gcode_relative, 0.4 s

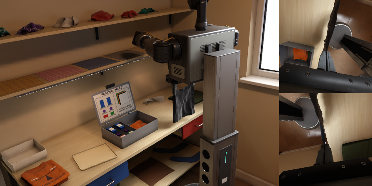R 330 -181 1062, 0 -1 -100, 97 23 0, 2. L 282 28 1061, 0 0 -100, -97 -23 0, 2. Base. Camera -1105 1080 1746, 81 -45 -36, -51 -86 -7

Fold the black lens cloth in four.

T1 G91 G1 X0.1 Y-1.4 Z-0.1 A0.0 B0.0 C0.0 S4.4
T2 G91 G1 X-1.1 Y-2.1 Z-0.1 A0.0 B0.0 C0.0 S0.0
